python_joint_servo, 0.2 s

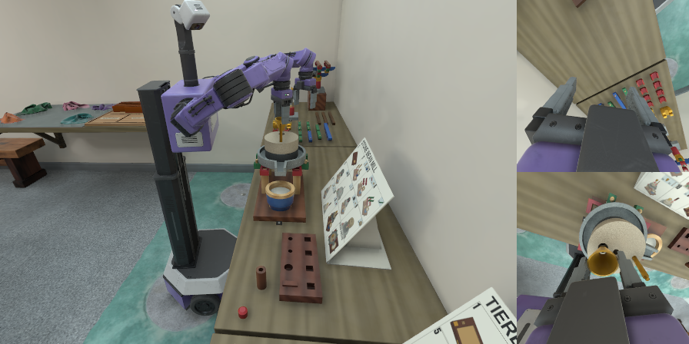R joints 129 43 74 111 -24 -111 78, 439 -132 1090, 0 0 -100, 38 -93 0, 53. L joints 113 26 82 74 -30 -119 -52, 579 117 1082, 0 0 -100, -64 77 0, 94. Torso joints 725. Base. Camera 325 -1219 1434, 1 88 -47, 100 -3 -4
right.servo_j([2.251, 0.744, 1.292, 1.929, -0.425, -1.935, 1.362])
right.gripper.move(0.053)
left.servo_j([1.973, 0.450, 1.424, 1.298, -0.531, -2.085, -0.899])
left.gripper.move(0.094)
torso.move(0.725)
base.move(0.000, 0.000, 0.000)

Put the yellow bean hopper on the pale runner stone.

right.servo_j([2.250, 0.748, 1.290, 1.932, -0.429, -1.935, 1.360])
right.gripper.move(0.048)
